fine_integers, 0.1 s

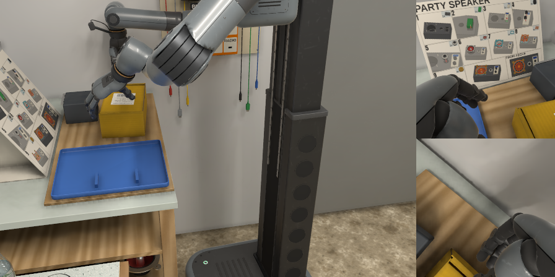R 387 -464 932, 2 58 -81, -5 -81 -58, 16, tips 17 31 123, 25 63 125, 6 63 125, -14 63 121. L 427 -110 972, -18 -49 -85, -98 5 17, 96, tips 17 13 122, 29 -105 124, 6 -107 125, -18 -107 121. Base. Camera 450 1131 1490, -22 -85 -47, -97 25 -1
38685,-46375,93241,-25169,674,-84,1606,1699,3061,12344,2499,6338,12479,560,6297,12464,-1402,6310,12102,42724,-10991,97195,18531,-18633,3173,9600,1746,1287,12193,2893,-10474,12393,560,-10735,12464,-1801,-10723,12092,0,0,0

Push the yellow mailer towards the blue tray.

39242,-48115,90464,-25871,676,-127,1613,1703,3071,12344,2539,6330,12481,560,6293,12467,-1437,6294,12100,42708,-10935,97198,18528,-18632,3175,9600,1747,1260,12254,2923,-10556,12374,560,-10635,12462,-1791,-10706,12097,2,0,4
